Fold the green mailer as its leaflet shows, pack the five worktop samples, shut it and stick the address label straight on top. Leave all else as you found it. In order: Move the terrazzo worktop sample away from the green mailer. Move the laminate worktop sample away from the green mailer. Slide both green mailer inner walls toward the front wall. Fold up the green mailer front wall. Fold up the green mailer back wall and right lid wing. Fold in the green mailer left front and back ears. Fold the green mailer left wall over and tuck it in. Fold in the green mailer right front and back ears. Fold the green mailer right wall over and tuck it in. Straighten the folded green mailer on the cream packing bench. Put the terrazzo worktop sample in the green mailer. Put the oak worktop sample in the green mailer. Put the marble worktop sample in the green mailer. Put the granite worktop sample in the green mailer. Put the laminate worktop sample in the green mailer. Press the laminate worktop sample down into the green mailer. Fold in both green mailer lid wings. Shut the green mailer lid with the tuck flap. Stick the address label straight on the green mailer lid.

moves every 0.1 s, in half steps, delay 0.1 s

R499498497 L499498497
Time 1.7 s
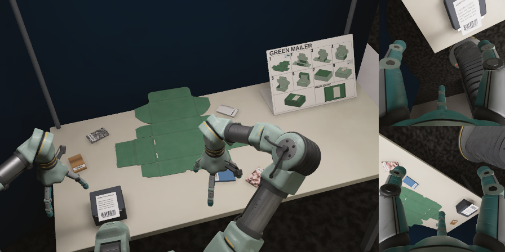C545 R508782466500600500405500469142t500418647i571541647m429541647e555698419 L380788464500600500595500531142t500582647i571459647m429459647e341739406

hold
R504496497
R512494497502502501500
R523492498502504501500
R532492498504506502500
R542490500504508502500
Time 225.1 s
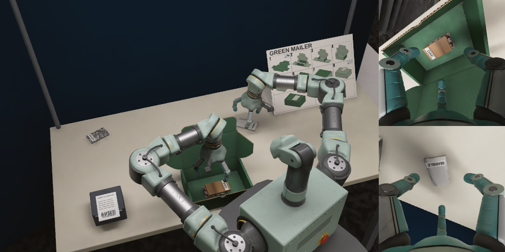C545 R548833596488598516407495465097t500443646i549528647m451528647e619771559 L508821509500600500404500472097t500556647i549472646m451472646e454759464

R513492482478574496500
R513492482480576495500e479494503
R513492482481574493500e479496503
R511492485486566493500e479494503
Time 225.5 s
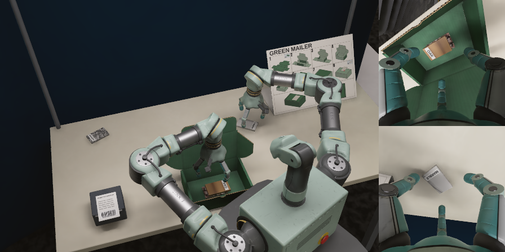C545 R550833594496600507401495510097t500443646i549528647m451528647e617770559 L507821509500600500404500472097t500556647i549472646m451472646e454759464

R509494486487554494500
R504494491493534497500
R503494495496518498500
hold
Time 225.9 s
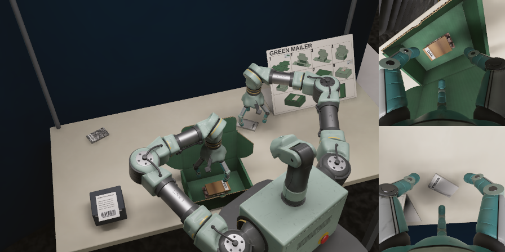C545 R552832592500600500408500539097t500443646i549528647m451528647e615770560 L507821509500600500404500472097t500556647i549472646m451472646e453759464

hold
hold
R500514509
R500532524500502500500
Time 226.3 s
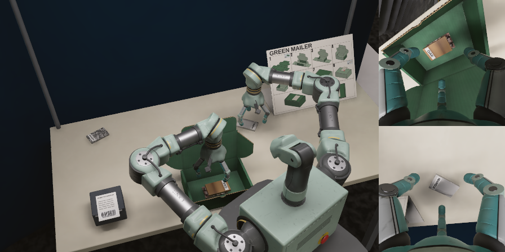C545 R552833593500600500408500540097t500443646i549528647m451528647e615770560 L508821509500600500404500472097t500556647i549472646m451472646e454759464

R499550535500504500500
R500558538
R500556529500504500500
R499550515
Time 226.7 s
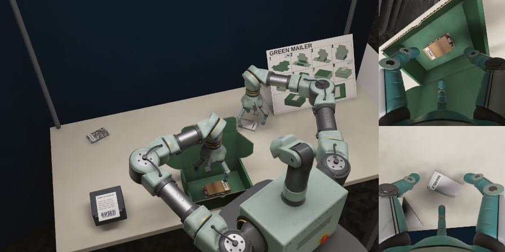C545 R552842598500600499409500542097t500443646i549528647m451528647e611775561 L507821509500600500404500472097t500556647i549472646m451472646e454759464

R500542504
R500536500
R501522498
hold
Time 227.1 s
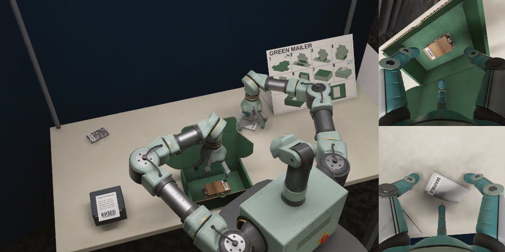C545 R552849599500600499410500543097t500443646i549528647m451528647e610779561 L508821509500600500404500472097t500556647i549472646m451472646e453759464

hold
hold
Rt500509500i493496500m507496500
Rt500512500i490494500m510494500
Ri490494500m510494500
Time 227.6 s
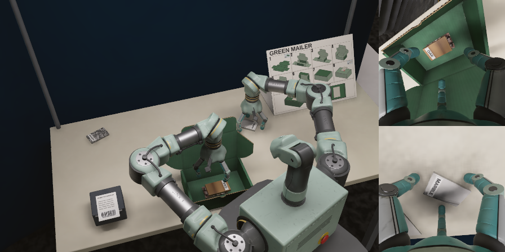C545 R552849600500600500409500543086t500450646i544525647m455526647e610779561 L507821509500600500404500472097t500556647i549472646m451472646e453759464

Rt500511500i490494500m511494500
Rt500511500i490494500m511494500
Rt500501500i498499500m502499500
Rt500504499i493496499m506496499
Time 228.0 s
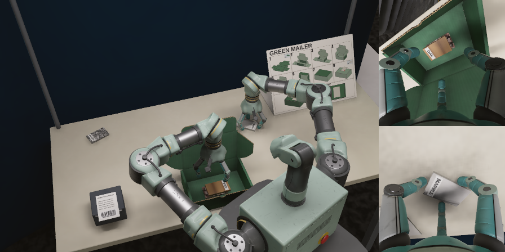C545 R552849600500600500409500543064t500461647i535520647m465520647e610779561 L508821509500600500404500472097t500556647i549472646m451472646e454759464

Rt500506499i490495498m509495498
Rt500509498i488493497m511494497
hold
Rt500508498i488494497m512494497
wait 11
Lt500496502i498501501m502501501
Lt500476506i490505506m509505506
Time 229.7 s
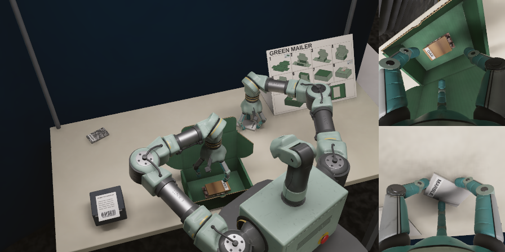C545 R552849599500600499410500543059t500463646i533518646m466519646e610779561 L508821509500600500404500472096t500556647i549472647m451472647e454759464

Lt500451504i477510509m521513509
Lt500433493i469514508m529518508
Lt500432477i472512504m526516504
Lt500455479
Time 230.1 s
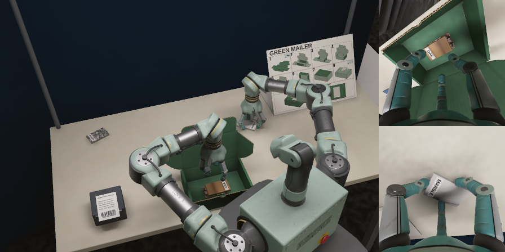C545 R552849599500600499410500543059t500463646i533518646m466519646e610779561 L508821509500600500404500472030t500490645i524482657m474486657e454759464

Li492504499m508505499
Lt500495496i496502499m504502499
Lt500503502i495504492m508504492
Lt500520512i496506477m505502476
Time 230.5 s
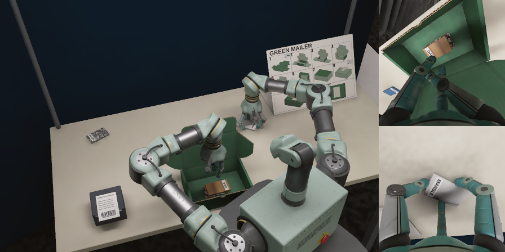C545 R552849599500600499410500543059t500463646i533518646m466519646e610779561 L508821509500600500404500472028t500469632i513488654m485492654e454759464

Ri487495497m512495498 Lt500526514i501504460m500499459
Lt500526511i505501460m494496464
Lt500521509i506496473
Lt500514506i499498486m499497486
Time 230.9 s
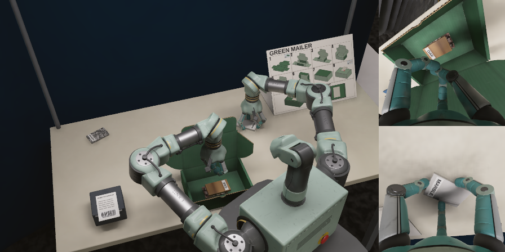C545 R552849599500600500410500543059t500463646i533519646m466519646e610779561 L508821509500600500404500472010t500491644i513494616m486493617e454759464

Lt500505502i504498497m498498494
Li502499499
R499492497 L494482495t500501500
R499480497 L484454492502502501500
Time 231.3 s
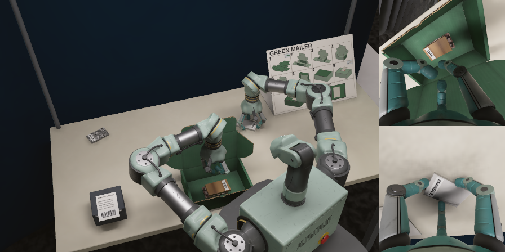C545 R552849599500600500410500543059t500463646i533519646m466519646e610779561 L507820509500600500404500472009t500500647i516491609m484491608e453759464

R499462497 L469416490503504504500
R500440496 L458384487502504505500
R500414496m513495497 L442368482504508506500
R499392493502498501500 L424368477505510509500
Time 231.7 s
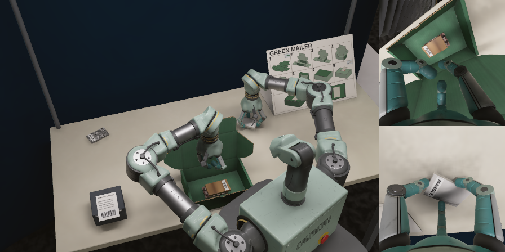C545 R552843600500600500410500543059t500464646i532519646m466519647e611775561 L502807508498600501404498474009t500500646i516491609m484490608e452747457

R495372491 L403386472506514512500
R493358486500494500500 L379412465505516513500
R492348485501494498500 L363442462506518516500
R492342483501492498500 L352468461507520519500
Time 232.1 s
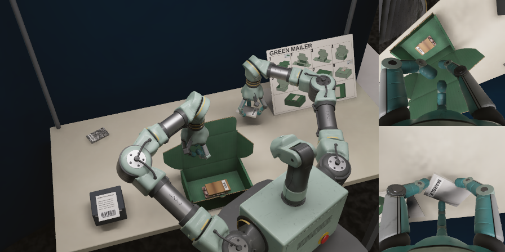C545 R551819598500600500408500540059t500464646i532519646m466519647e610763559 L482787503491599505402492483009t500500646i516491609m484490608e447735441

R491340482500492500500 L349486459506520520500
R493340481498492499500 L347494458506520520500
R493342481500492500500 L349496459504520520500
R492342480500492500500 L347498458503520521500
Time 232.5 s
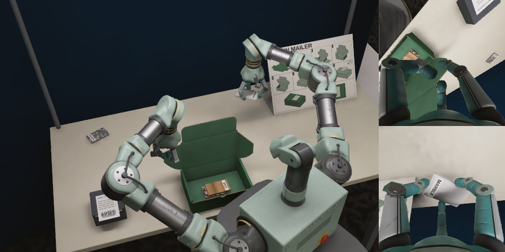C545 R550792596500600500407500536059t500464646i532519646m466519647e606747555 L455786497481598511402481495009t500500646i516491609m484490608e440735425

R487346472500488500500 L347498458503520521500
R477352456500480500500 L347498458503520521500
R465370430501466498500m514496497 L347498458503520521500
R451396404501452498500 L349498459503520521500
